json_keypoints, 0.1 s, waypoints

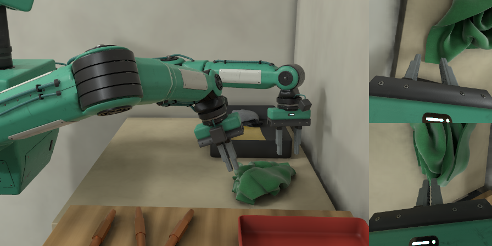R 647 -71 882, 34 -4 -94, 93 -10 35, 4. L 816 107 858, 1 -9 -100, -99 -11 0, 38. Base. Camera 581 -1096 1290, -5 96 -28, 100 5 -1
{"right": {"points": [605.8, -66.3, 994.8, 635.8, -69.6, 878.0, 658.6, -72.2, 886.5]}, "left": {"points": [814.4, 118.5, 977.9, 787.1, 104.2, 858.3, 845.1, 110.3, 858.6]}, "base": [0.0, 0.0, 0.000]}

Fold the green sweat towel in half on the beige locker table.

{"right": {"points": [626.3, -74.8, 984.8, 654.9, -78.5, 867.5, 680.3, -81.5, 877.0]}, "left": {"points": [814.2, 117.8, 977.3, 787.2, 104.4, 857.5, 845.2, 109.8, 858.0]}, "base": [0.4, 0.4, -0.001]}
